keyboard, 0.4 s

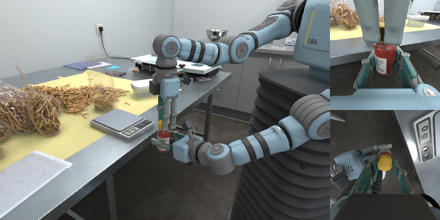R 6 314 608, 0 100 0, -47 0 88, 37. L -3 385 614, -65 22 73, 75 -1 67, 41. Camera 1173, 1 41 91, 100 -2 0

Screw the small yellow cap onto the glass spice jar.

R> s1 e47 x22 L> x26
